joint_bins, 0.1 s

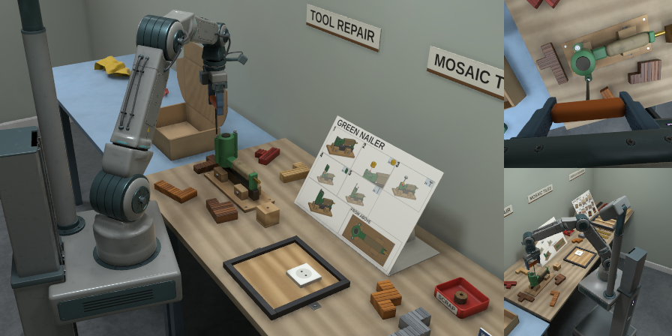R joints -45 28 9 82 -5 71 54, 402 430 272, -1 -1 -100, 2 -100 1, 83. Torso joints 560. Base. Camera -5 -1241 980, 26 84 -48, 95 -30 0

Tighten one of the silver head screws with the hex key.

133 129 136 128 124 129 90 170 128 128 128 128
